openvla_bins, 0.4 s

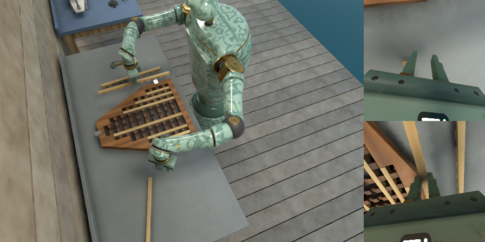R -259 -217 1293, 0 51 86, -35 -81 47, 15. L -80 206 1055, -1 51 86, 93 31 -17, 32. Base. Camera 1080, 1 -52 -86

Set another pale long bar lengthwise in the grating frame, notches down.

173 179 98 128 128 128 0 119 159 110 129 105 89 74 128 128 128
